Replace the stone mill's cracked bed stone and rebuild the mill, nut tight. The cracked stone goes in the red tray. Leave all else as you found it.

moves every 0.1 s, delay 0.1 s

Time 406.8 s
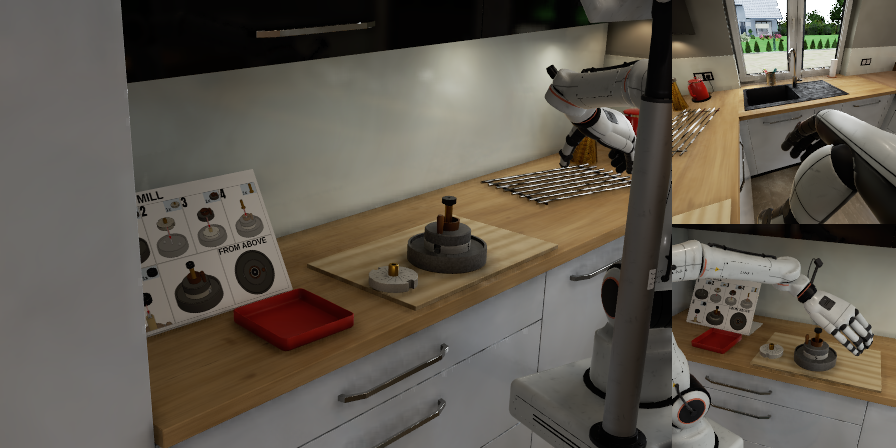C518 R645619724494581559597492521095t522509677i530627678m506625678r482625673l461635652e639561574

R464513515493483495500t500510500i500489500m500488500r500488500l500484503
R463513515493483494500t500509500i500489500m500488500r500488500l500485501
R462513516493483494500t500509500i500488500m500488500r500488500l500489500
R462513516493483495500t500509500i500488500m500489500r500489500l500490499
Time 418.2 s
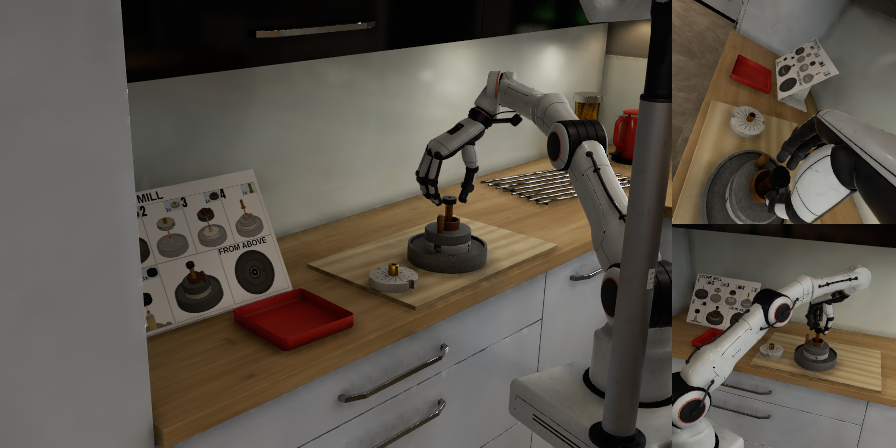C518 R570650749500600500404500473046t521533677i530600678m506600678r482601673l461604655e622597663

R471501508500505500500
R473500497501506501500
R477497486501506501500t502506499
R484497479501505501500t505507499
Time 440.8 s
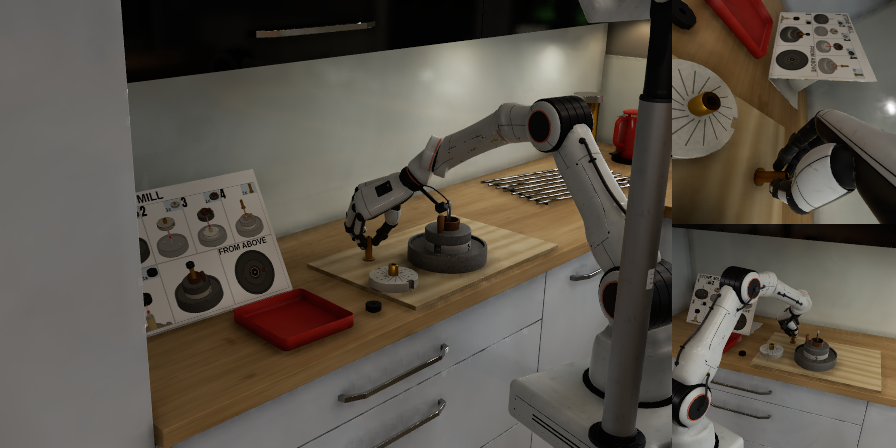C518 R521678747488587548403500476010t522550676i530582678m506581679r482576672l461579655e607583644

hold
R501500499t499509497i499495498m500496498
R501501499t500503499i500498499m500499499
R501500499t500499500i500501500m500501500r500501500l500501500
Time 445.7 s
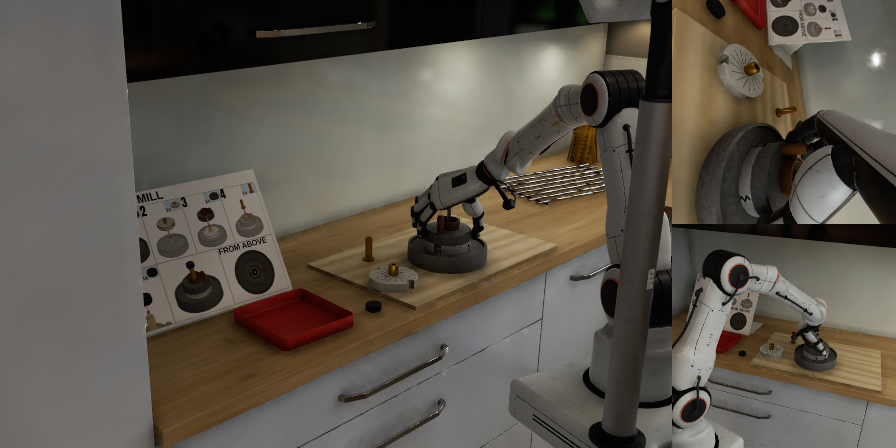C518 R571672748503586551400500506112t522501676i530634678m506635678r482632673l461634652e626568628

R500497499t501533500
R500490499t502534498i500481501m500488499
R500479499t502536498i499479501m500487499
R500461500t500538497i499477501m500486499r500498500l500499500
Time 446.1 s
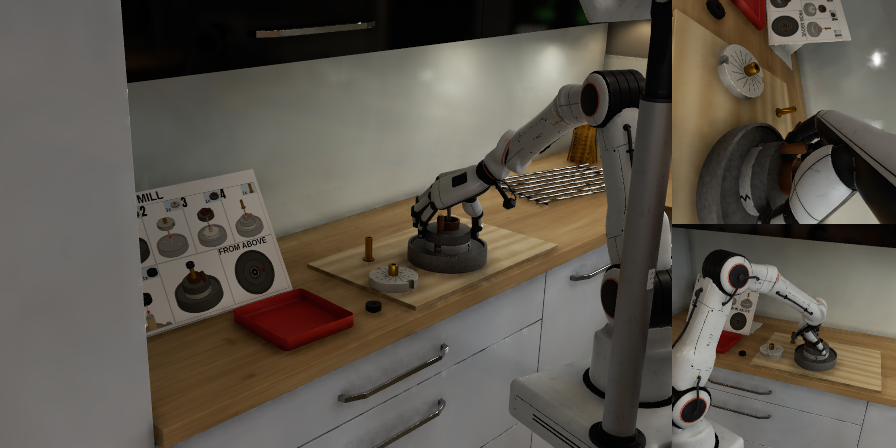C518 R571671748504586551400500507107t522505677i530633678m505634678r482630673l461631654e626567627

R500448499t499537497
R500441499t499536498i499478501
R503444501t499535498
R514457512500502500500
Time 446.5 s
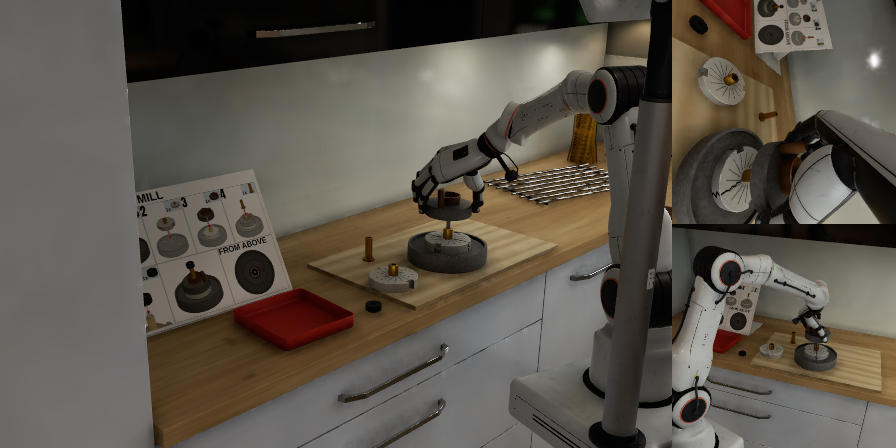C518 R571652747503586551400500506107t523505677i530634678m505634678r482628673l461630654e628565621

R528474523500504500500
R538490531500505500500t498534498i499479501m501487499
R540501532500506500500
R538513529501506500500
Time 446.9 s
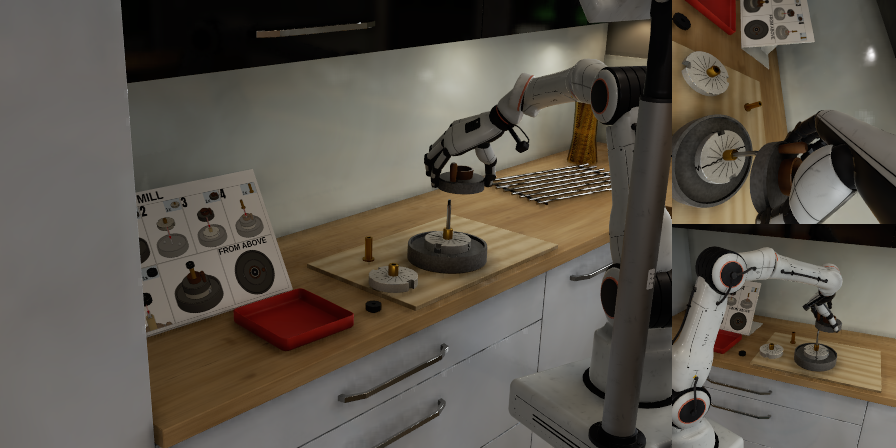C518 R579640754505586551400500510107t523505677i530633678m505634678r482628673l461630654e630566624

R535523527501506500500
R531531524501507500500
R528536522502507500500
R525539518502506500500
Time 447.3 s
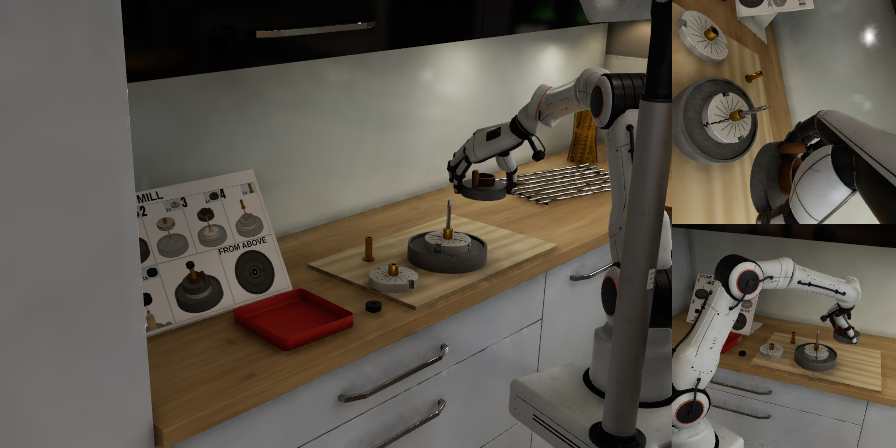C518 R597650769510586549402500520107t522505677i530633678m506634678r482628673l461630654e632570634

R523541517501506499500
R523541517501505499500
R521539516501505500500
R516529512502504500500
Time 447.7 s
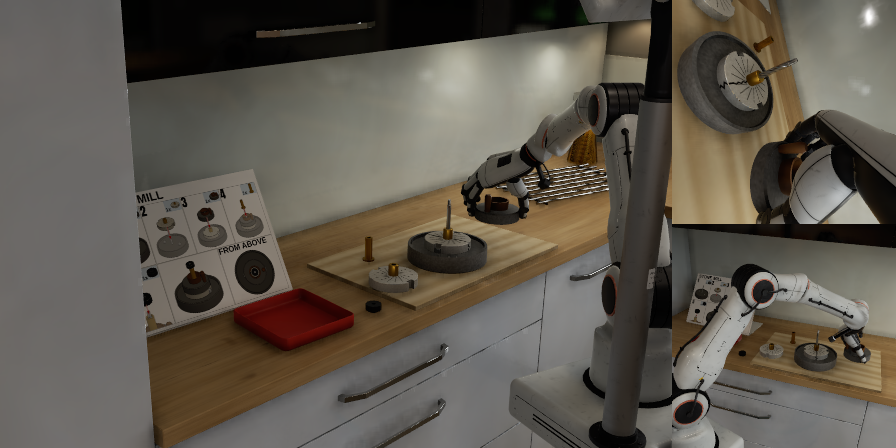C518 R608670778515586548404500529107t522505677i530633678m506634678r482628673l461630654e635577644

R510518507502503499500
R504505502
R500499499501500500500
hold
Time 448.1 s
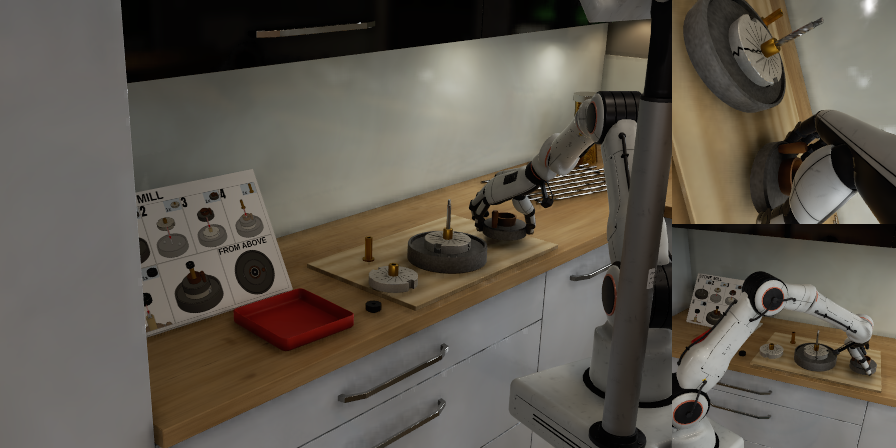C518 R613680782517586548406500533107t522505677i530633678m506634678r482628673l461630654e636581649

hold
hold
R500496498
hold
R499496498
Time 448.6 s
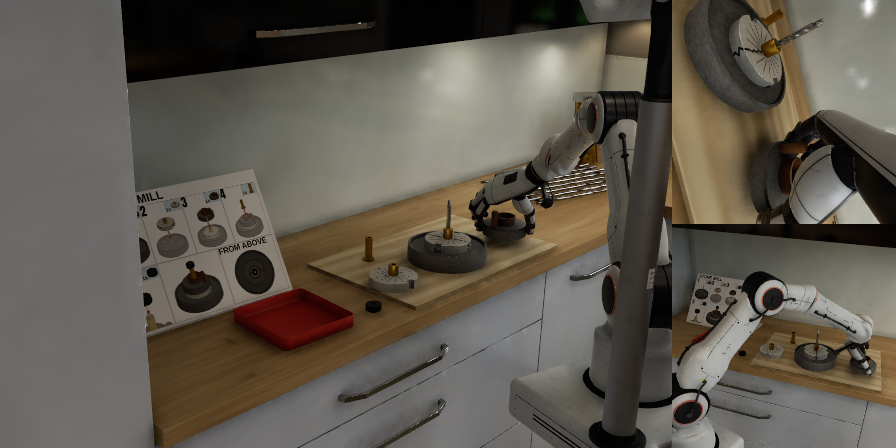C518 R613680782517586549406500533107t522505677i530633678m506634678r482628673l461630654e636581649

R499496498
hold
hold
hold
R500501498501500500500
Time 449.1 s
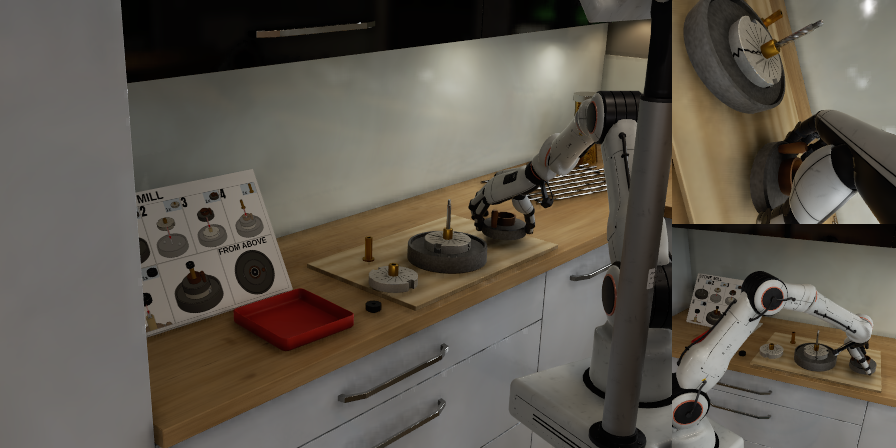C518 R613679782517586549406500533107t522505677i530633678m506634678r482628673l461630654e636580649

R500506498
R500511497502500499500
R500512498
R499509498
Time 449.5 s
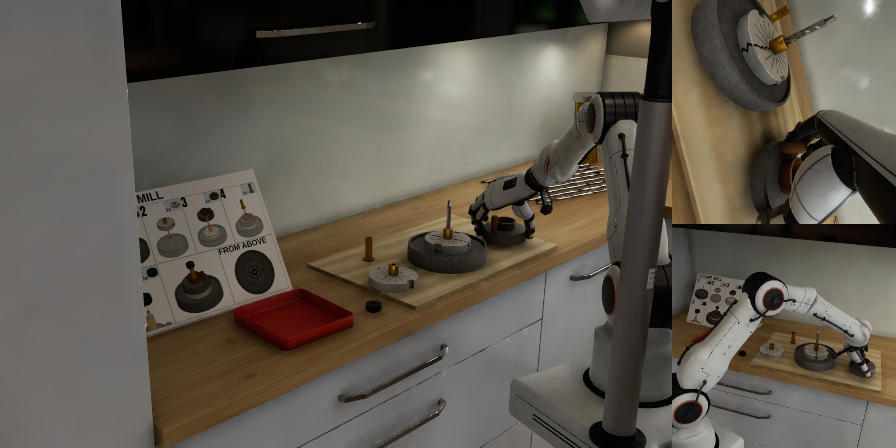C518 R613683782518585550406500533107t522505677i530633678m506634678r482628673l461630654e636581649

R499504498
hold
R500501498
hold
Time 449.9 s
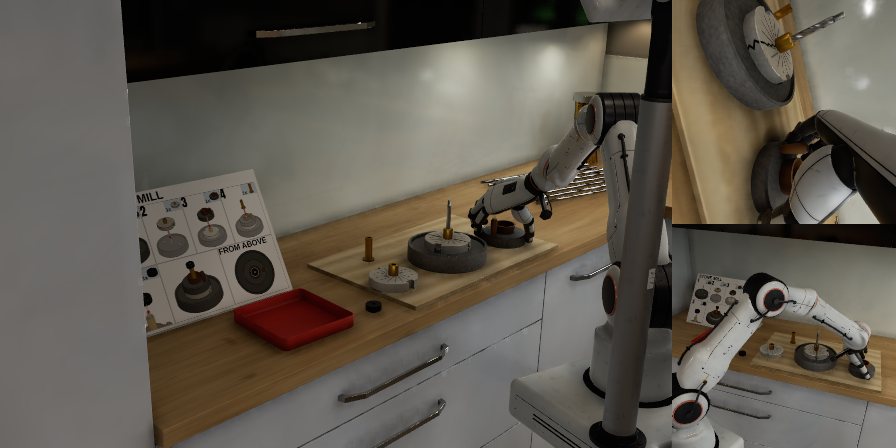C518 R613685782517585551406500533107t521505677i530633678m505634678r482628673l461630654e636582650

hold
R500503499t499517500i500489501m500493500
Rt501500500i501500500m500499500
Rt500499500i500501500m500501500r500501500l500501500
R500500499t501499500i500502500m500502500r500502500
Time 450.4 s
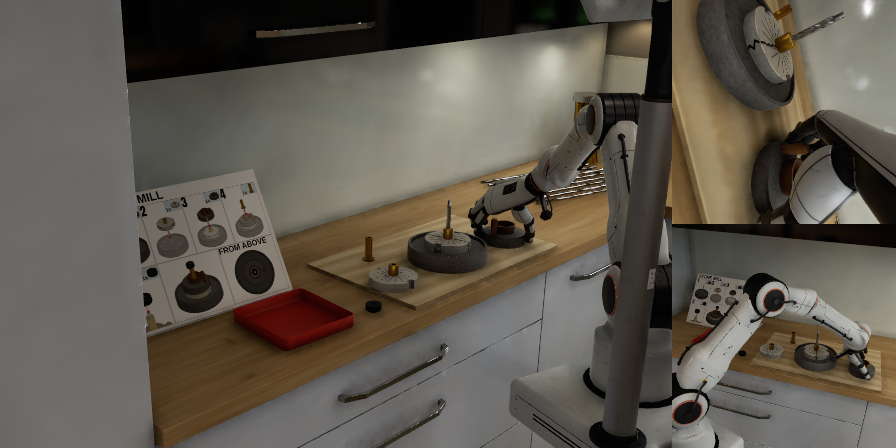C518 R613686782517585551406499533110t521503677i529634678m505635678r482628673l461630654e636582650

R500493499t500499500i500503500m500502500r500503500l500502500
R499482498t500499500i501503500m500503500r500504500l500503499
R493468494498502501500t500491500i501506500m500506500r500511500l500507497
R485460488495504503500t500489500i500504500m501504500r500511500l500510495
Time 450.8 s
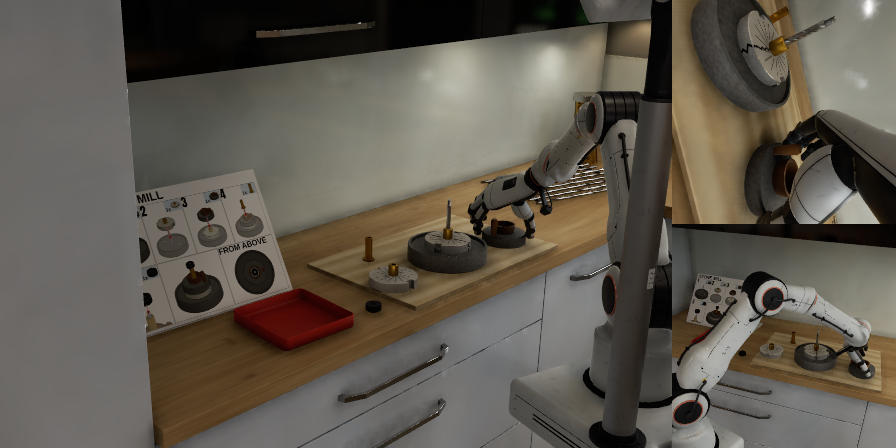C518 R612681781517585550406500533115t521501677i529638678m505638678r482632673l461633653e636581649

R475463480491506504500t500493500i500501500
R467472474488507506500i500499500l500504498
R461478472486508507500
R461481471485509507500
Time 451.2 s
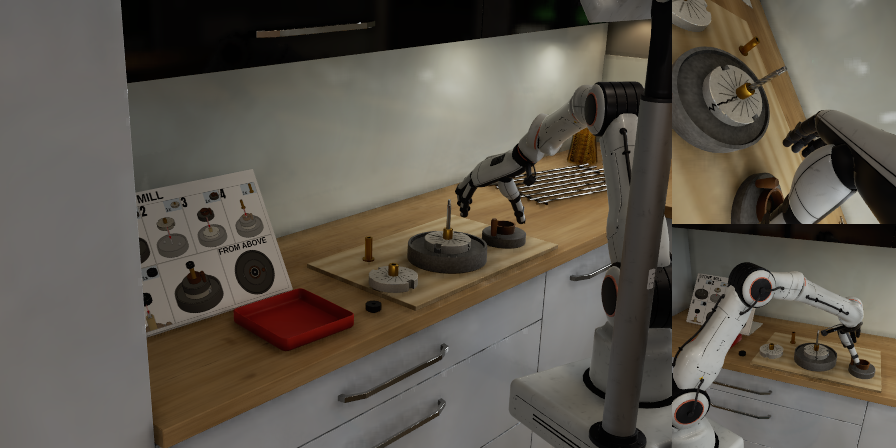C518 R600667771514592536409498542127t521492677i530640678m506641678r482641673l461638650e632575642

R461485470485509507500
R460490469486508508500
R460496469487508508500
R463500471487508507500
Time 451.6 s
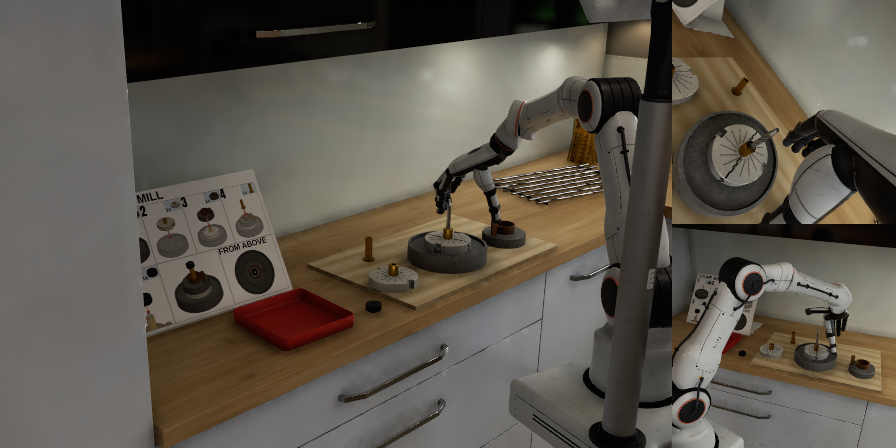C518 R584662759508598516415498553127t521492677i530640678m506641678r482642673l461640650e628572637

R472502477490506506500
R482502485493504504500
R492501493
hold
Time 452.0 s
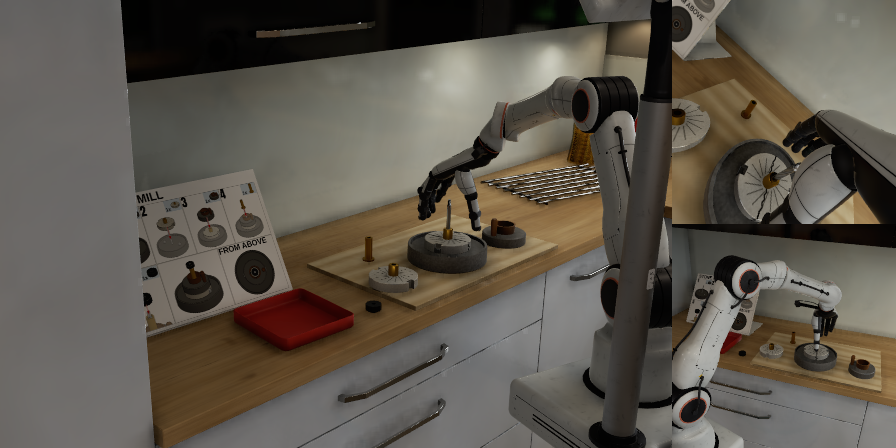C518 R570663748501600500421500561127t521492677i530640678m506641678r482642673l461640650e625572635

R501500499
hold
R501500499
R501505499
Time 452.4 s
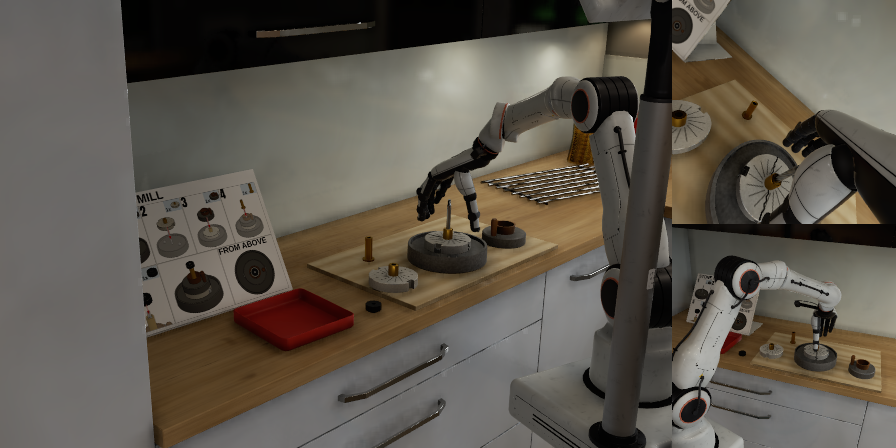C518 R570664748501600500421500561127t521492677i530640678m506641678r482642673l461640650e625572635

R501513499
R501523499
R501528499
R501522499
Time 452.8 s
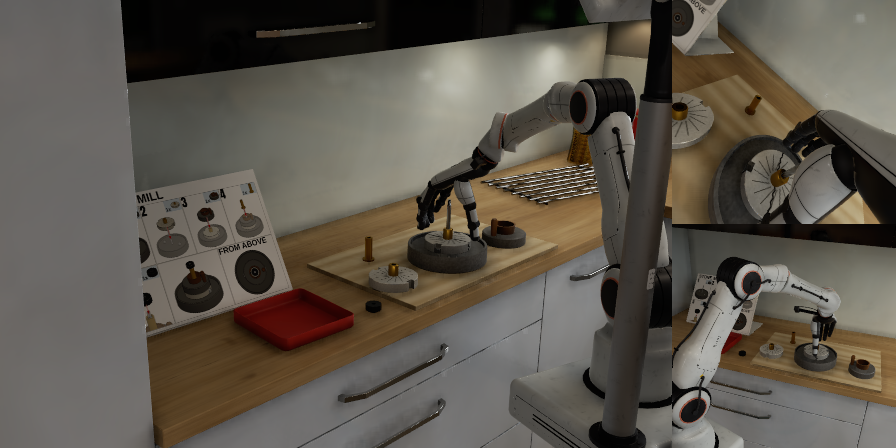C518 R570670748501600500421500561127t521492677i530640678m506641678r482642673l461640650e624573637

R500513499
hold
hold
R501499499
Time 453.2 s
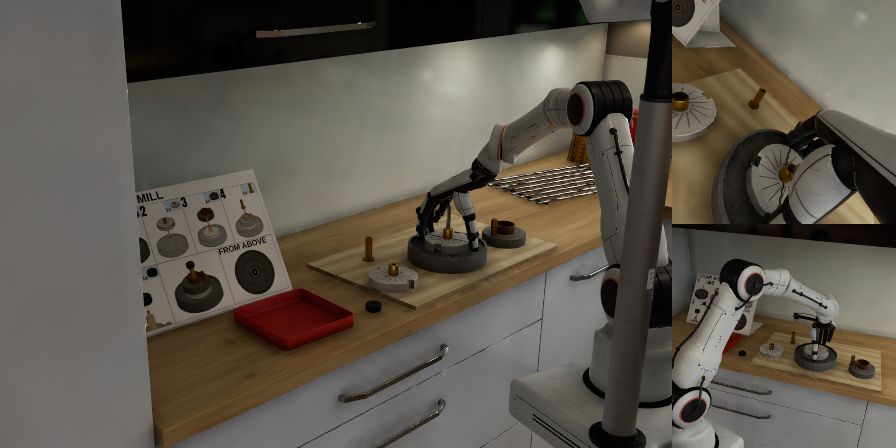C518 R570677748501600500421500561127t521492677i530640678m506641678r482642673l461640650e624574639

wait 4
R501500500
hold
hold
hold
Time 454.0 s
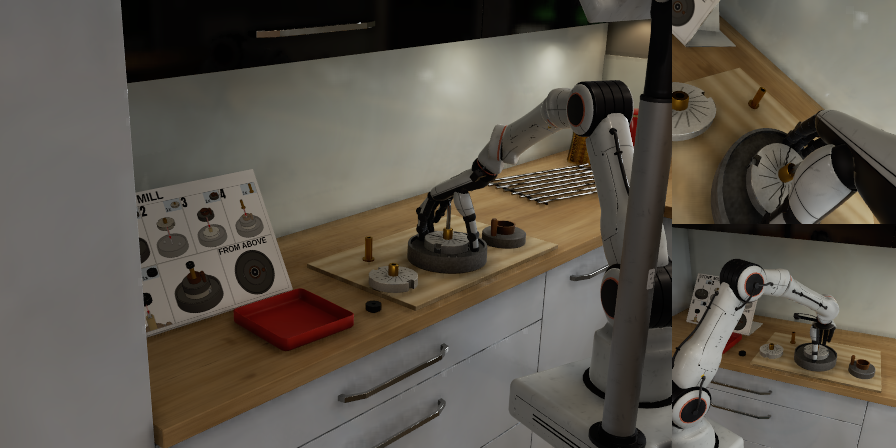C518 R570677748501600500421500561127t521492677i530640678m506641678r482642673l461640650e624574639

Rt500504500i500495500m500495500r500495500l500495502
Rt500510500i500489500m500489500r500489500
Rt500510500i500490500m500489500r500489500l499495502
Rt500503500i500501500m499500500r500495500l499499501
Rt500504501i500497501m500499500r500499500l499502499
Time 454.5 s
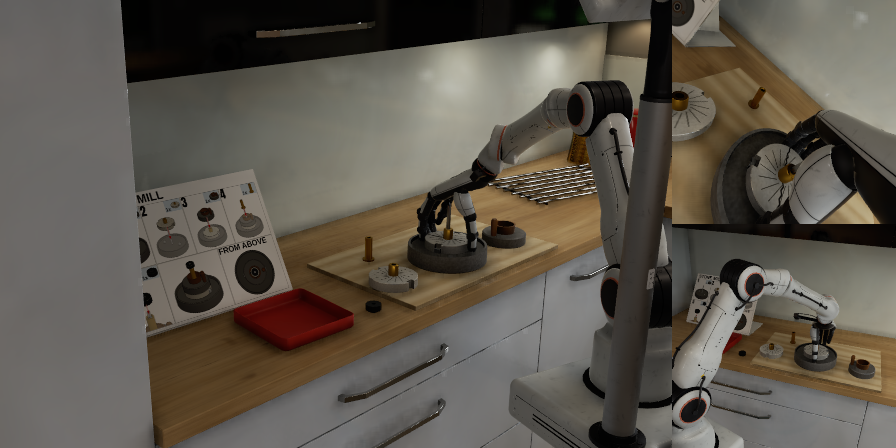C518 R570677748500600500421500561113t521499677i530634678m506634678r482634673l462631653e624574639

Rt501521502i500488502m500495500
Rt501538499i499478501m500489499
Rt502540499i499477501m500489500
R500494499t502540497i499476500m500487499r500498500l500499501
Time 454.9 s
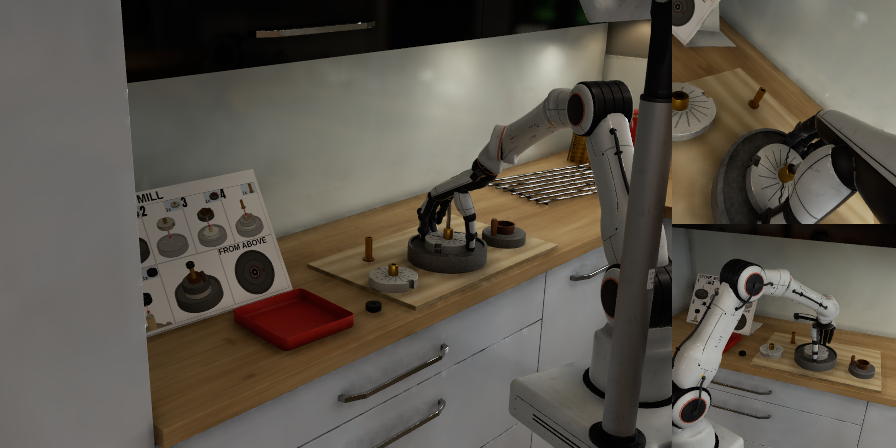C518 R571677748501600500421500561107t521505678i530633679m506634678r482631673l461632653e624574639

R500486500
R500470500500500501500
R500453500t501538497
R500442499
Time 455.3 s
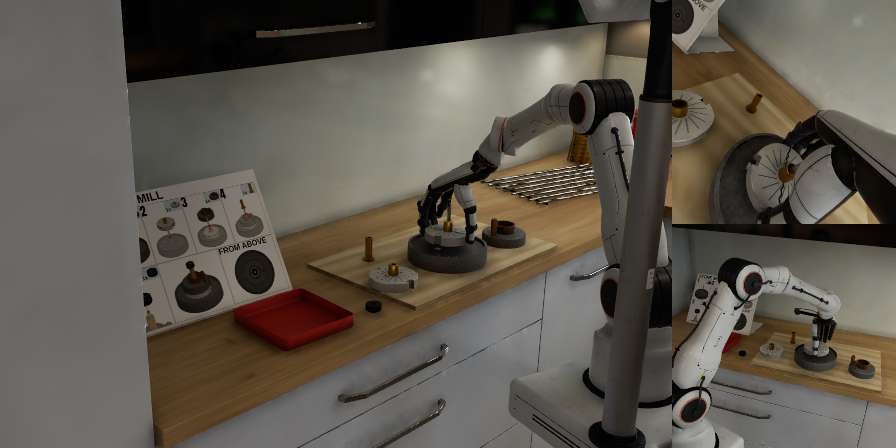C518 R570669748500600500421500561107t522505678i530633678m505634678r482629673l461631653e624573638

R500440499
R497444497
R491449491500498500500
R481463480500496500500
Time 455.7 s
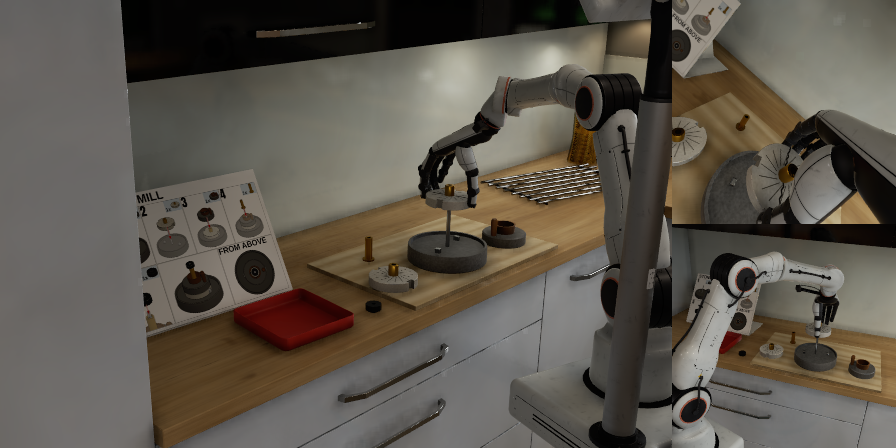C518 R570648748500600500421500561107t521505678i530633678m505634678r482629673l461631653e625570632

R470480469500494500500
R464494462500493500500
R462497460500493500500
R462497460500493500500
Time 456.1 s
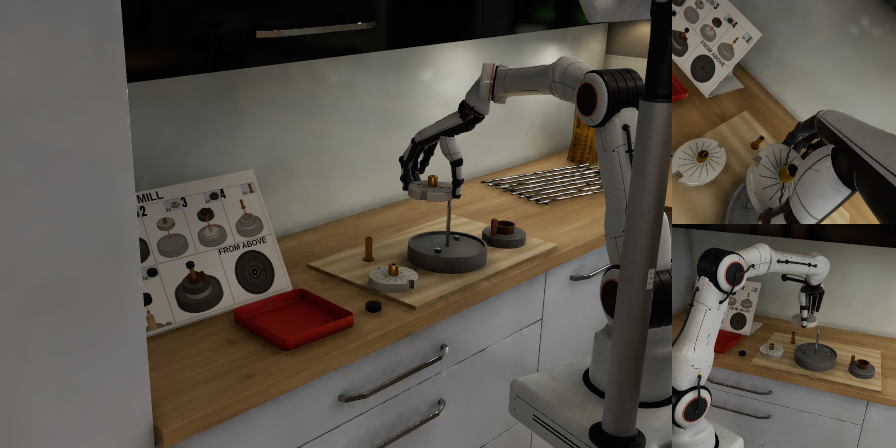C518 R556640734500600500415500553107t521505678i530633678m505634678r482629673l461631653e624567625

R462497461500492500500
R463497461499492501500
R464497461499493501500
R464497461499493501500
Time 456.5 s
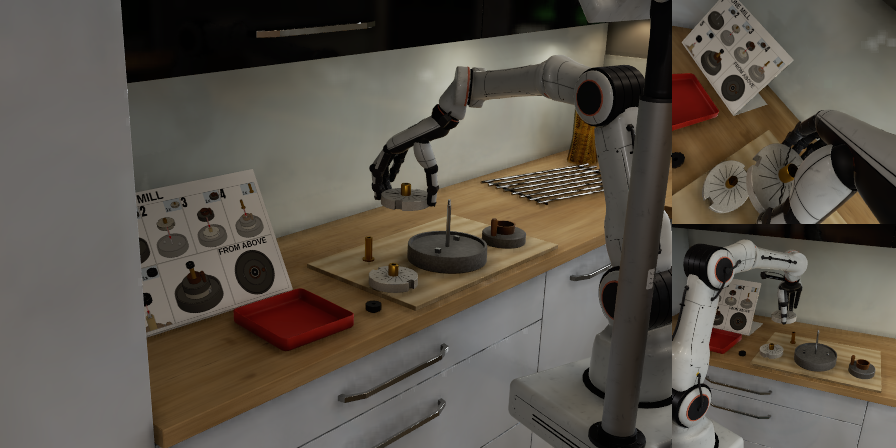C518 R539640717501600500410500543107t521505678i530633678m505634678r482629673l461631653e621565618

R463497460499493501500
R464500462500493501500
R465505463500492501500
R466513464499492501500
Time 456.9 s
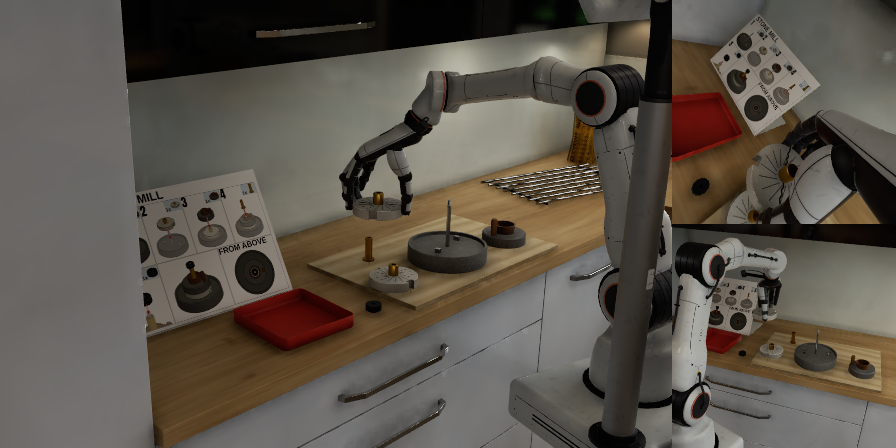C518 R524640702501600500406500535107t521505678i530633678m505634678r482629673l461631653e619564613

R468520465499493501500
R469524466500493501500
R470526467500493501500
R469526467500493501500
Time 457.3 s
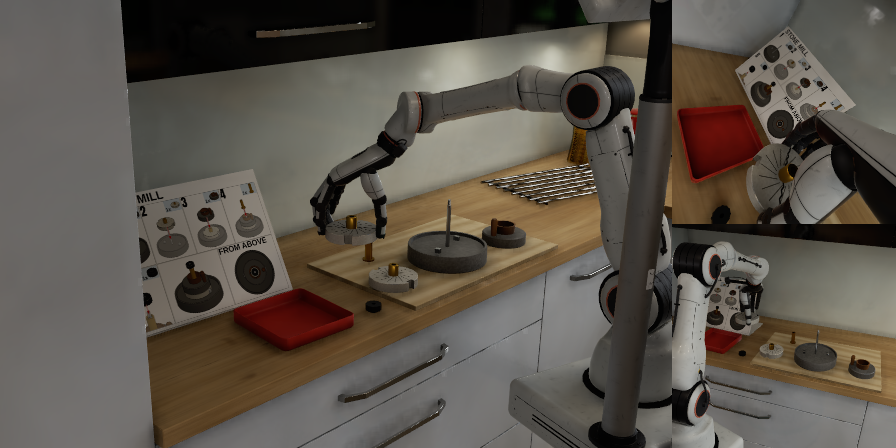C518 R507651685501600500403501522107t521505678i530633678m505634678r482629673l461631653e614564612

R470526467500493501500
R470526467500493501500
R470526468500493501500
R470525468499493501500
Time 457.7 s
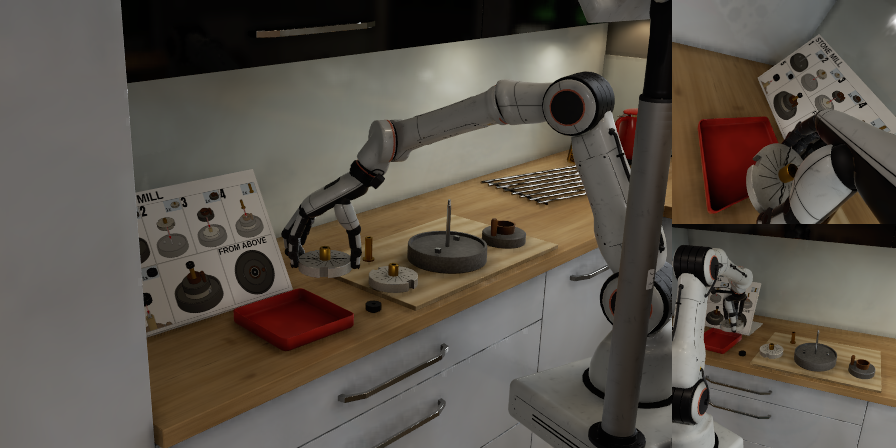C518 R493663671501600500401501512107t521505678i530633678m505634678r482629673l461631653e606567613

R471525469499493502500
R475522473500494502500
R482515481500496501500
R490506490500498502500
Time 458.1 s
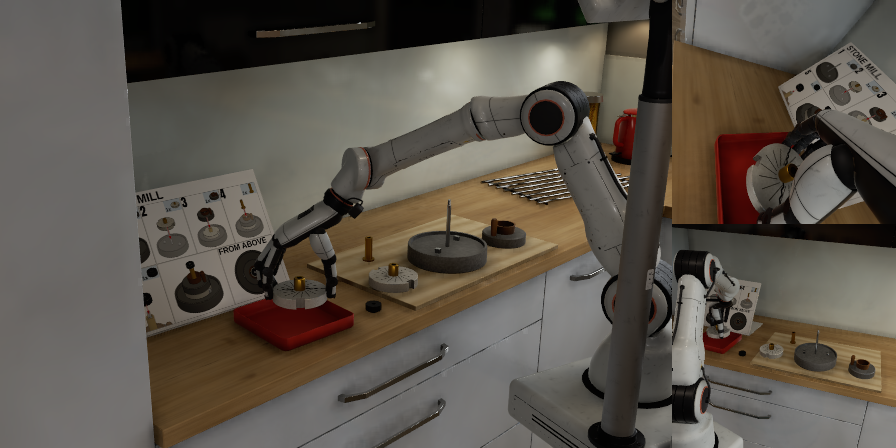C518 R481674659501600500400501502107t521505678i530633678m505634678r482629673l461631653e597571614

R498500497500499502500
hold
hold
R501497500
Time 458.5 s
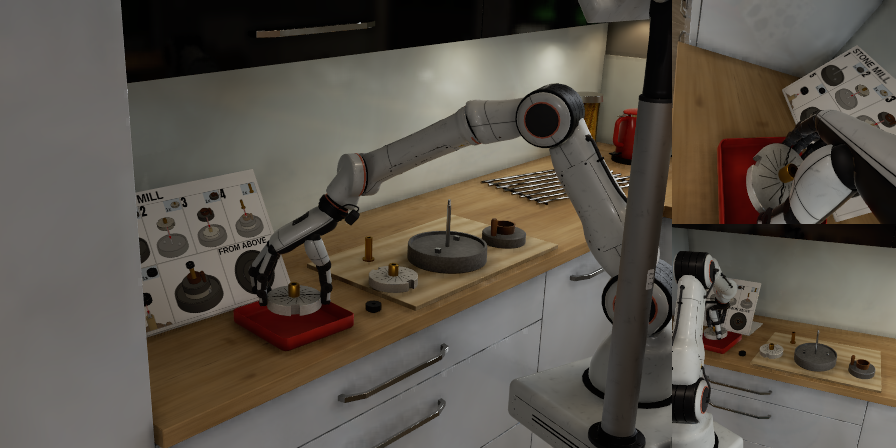C518 R479676656500600500400500500107t521505678i530633678m505634678r482629673l461631653e595573614

hold
hold
R502501500500498500500
R502506500500497500500
R502514500
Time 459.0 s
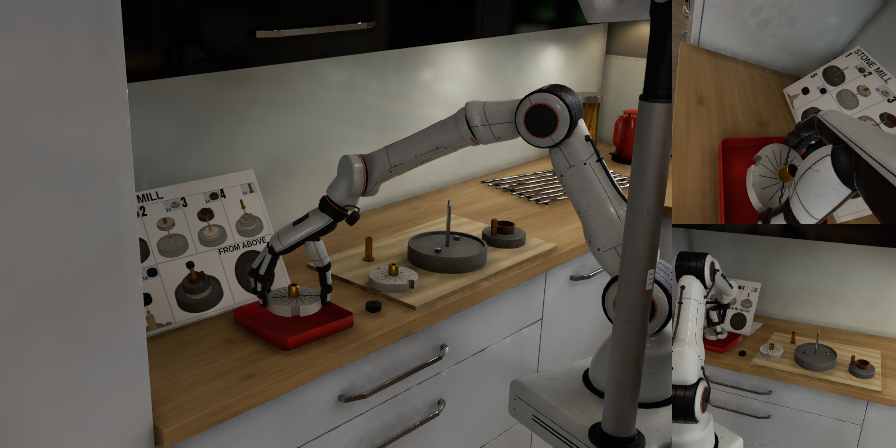C518 R479678657500600500400500498107t521505678i530633678m505634678r482629673l461631653e595573615

R503519500
R502518500
R502513500
R502506500
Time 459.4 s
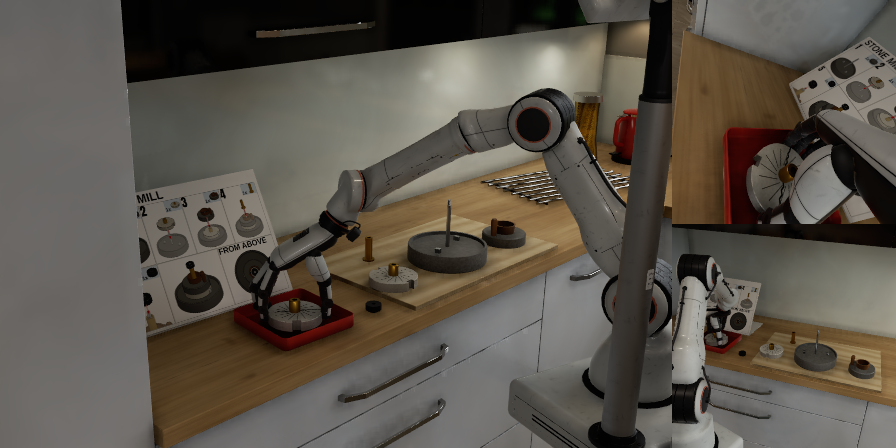C518 R479686657501600500400500498107t521505678i530633678m505634678r482629673l461631653e592575616

R502501499t503538498i498476501m501487500
R501499499
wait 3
R501502500t501519500i499488501m501493500
Rt499500500i500499500m500499500
R502501500500499500500t500499500i500501500m500501500r500501500l500501500
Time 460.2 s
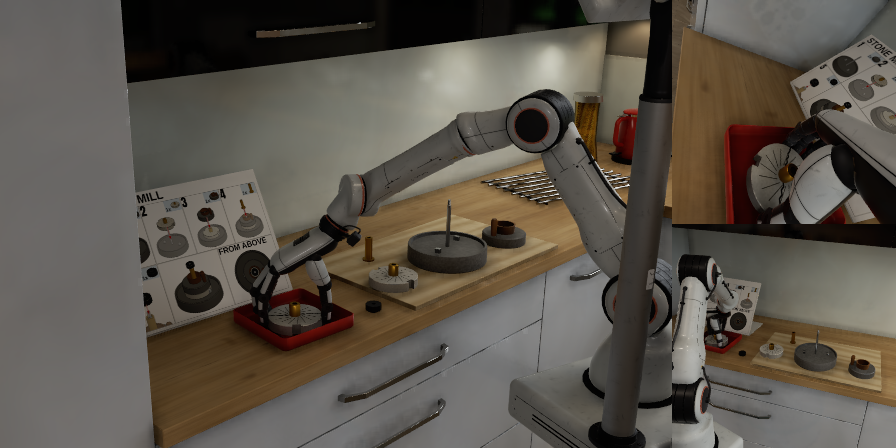C518 R479688657500600500400500498107t521505678i530633678m505634678r482629673l461631653e591576617

R502499499t500499500i500502500m500502500r500502500l500502499
R502492499t500499500i500502500m500503500r500503500l500502499
R503482500t500498500i500503500m500503500r500504500l500504498
R506470505t500493500i500505500m500505500r500509500l499509496
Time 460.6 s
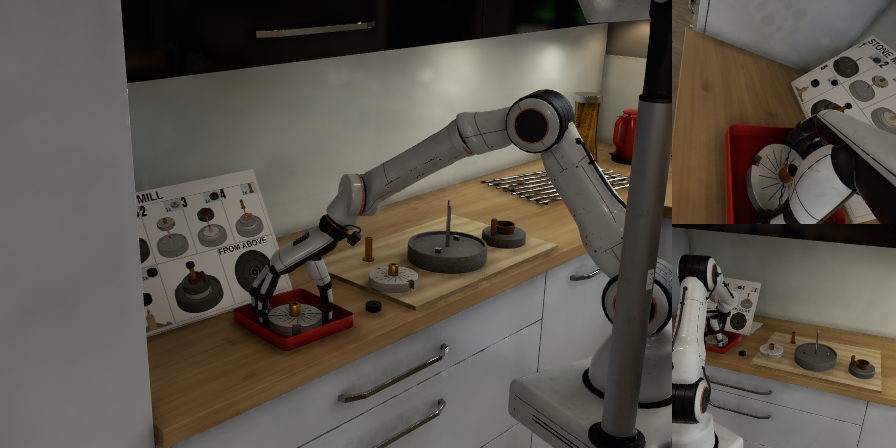C518 R479687657500600500400500497112t522502678i530635678m505636678r482631673l461630654e592575617

R513464511t500493500r500510500
R524473522t500494499r500507500
R534486531500499500500l499508497
R538494535t500498499
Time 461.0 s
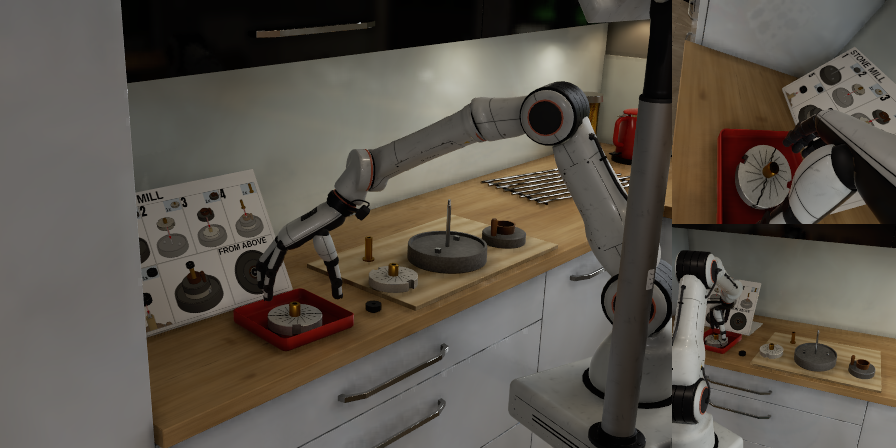C518 R484674662500600501400500497125t521494677i530640678m505641678r482641673l461634652e598571616

R539495536499499499500
R539495536499499499500
R539496536500499499500
R540497536500499499500
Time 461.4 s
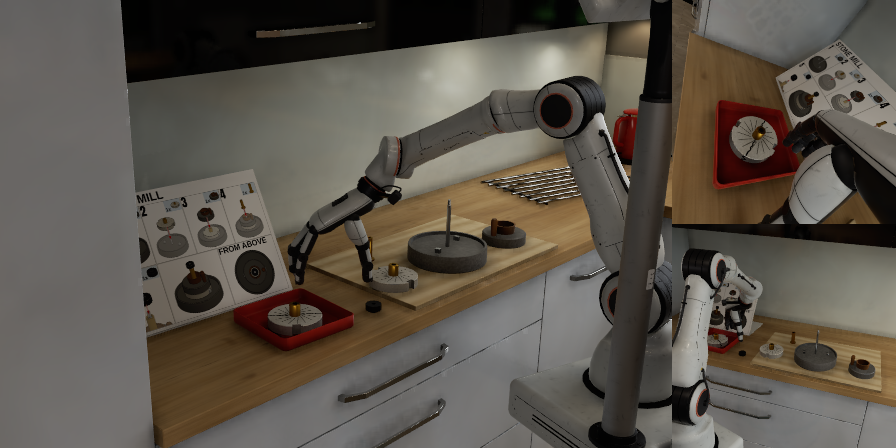C518 R501672677499600500400499495127t521493676i530640678m505641678r482641673l461641649e605570619

R539498536500499499500
R539499536500499499500
R539500536500499499500
R539501535500499499500
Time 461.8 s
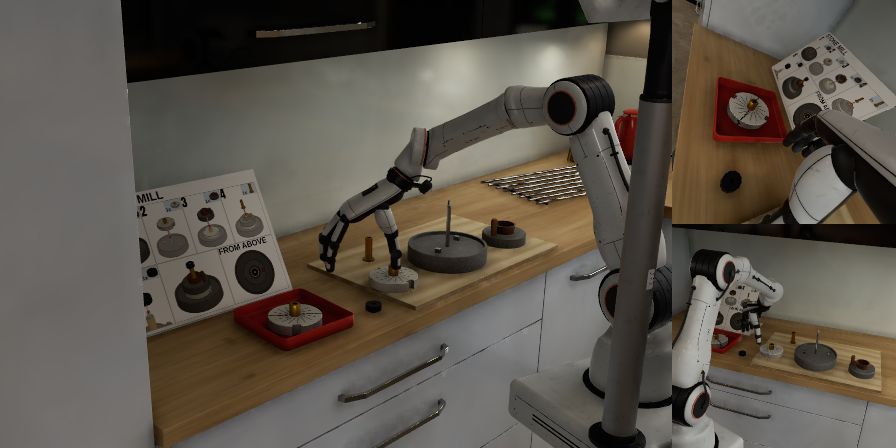C518 R517671693499600500400499493127t521493676i530640678m505641678r482641673l461641649e610570624

R536502533500499499500
R528503525
R518503516
R509502507
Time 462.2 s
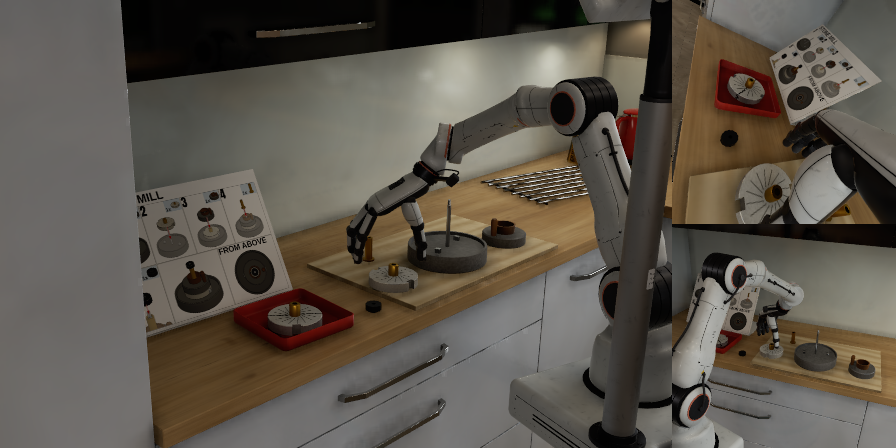C518 R532672707499600500400499492127t521492676i530640678m505641678r482641673l461641649e613572631

hold
hold
hold
R501505500
